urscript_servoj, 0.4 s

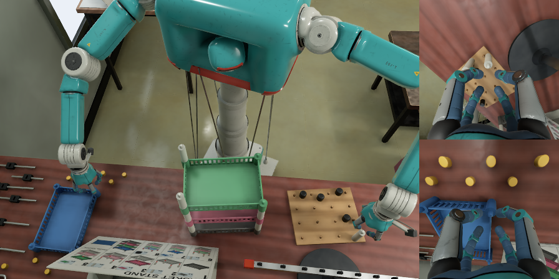R joints 56 38 -79 50 77 -55 -37, 554 -344 80, 11 -4 -99, 45 89 2, 35, tips 0 -24 123, 24 0 123, 0 25 123, -25 0 123. L joints 36 89 -77 88 -85 47 37, 327 590 152, 0 -1 -100, 86 51 0, 32, tips 0 22 123, 22 0 123, 0 -23 123, -23 0 123. Torso joints 604. Base. Camera 788 326 1168, -46 -27 -85, -42 91 -6
servoj([0.9771, 0.6631, -1.3865, 0.8765, 1.3526, -0.9666, -0.6417]) # right
rq_move(184) # right
set_thumb([0.000, -0.024, 0.123]) # right
set_index([0.024, 0.000, 0.123]) # right
set_middle([0.000, 0.025, 0.123]) # right
set_ring([-0.025, 0.000, 0.123]) # right
servoj([0.6260, 1.5559, -1.3376, 1.5432, -1.4827, 0.8242, 0.6415]) # left
rq_move(191) # left
set_thumb([0.000, 0.022, 0.123]) # left
set_index([0.022, 0.000, 0.123]) # left
set_middle([0.000, -0.023, 0.123]) # left
set_ring([-0.023, 0.000, 0.123]) # left
set_torso([0.604])
set_base([0.000, 0.000, 0.0000])

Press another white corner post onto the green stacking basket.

set_middle([0.000, 0.024, 0.123]) # right
set_ring([-0.024, 0.000, 0.123]) # right
servoj([0.5883, 1.4779, -1.3453, 1.4415, -1.4824, 0.7793, 0.5980]) # left
set_index([0.022, 0.000, 0.122]) # left
set_ring([-0.022, 0.000, 0.123]) # left
